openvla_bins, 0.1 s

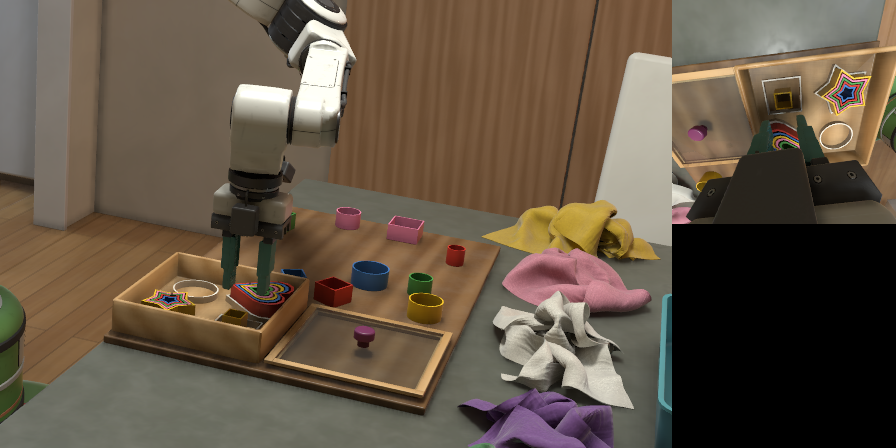R -118 75 1480, -11 94 32, -97 -16 16, 36. Base. Camera 643, 11 -94 -32

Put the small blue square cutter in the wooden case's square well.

135 123 146 129 116 124 108 128 128 128
